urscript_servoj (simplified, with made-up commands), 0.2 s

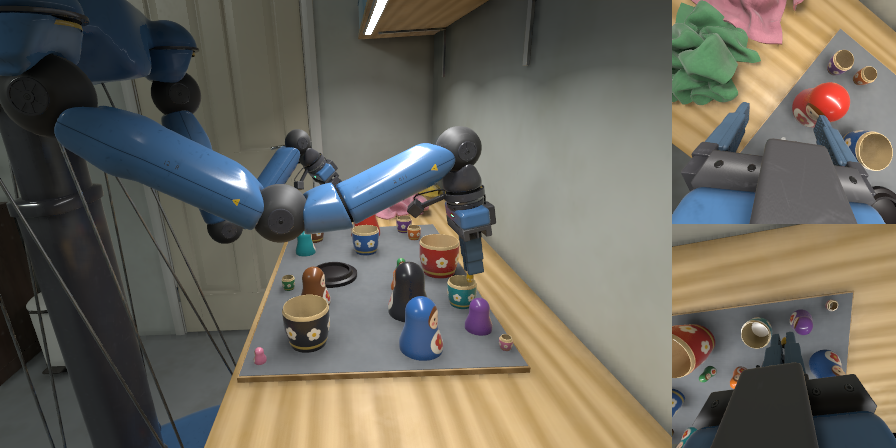R joints -10 50 62 -1 -102 6, 720 -107 126, 17 1 -99, 7 -100 0, 8. L joints 30 5 132 0 -102 0, 461 436 135, 51 29 -81, 50 -87 0, 94. Torso joints 603. Base. Camera 498 -786 449, -4 95 -32, 100 3 -6
right: servoj([-0.1748, 0.8762, 1.0737, -0.0178, -1.7772, 0.1024])
right: rq_move(233)
left: servoj([0.5281, 0.0835, 2.3120, 0.0070, -1.7744, -0.0057])
left: rq_move(0)
set_torso([0.603])
set_base([0.000, 0.000, 0.0000])

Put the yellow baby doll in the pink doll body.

right: servoj([-0.0847, 0.9173, 0.9525, -0.0109, -1.6969, 0.0675])
right: rq_move(238)
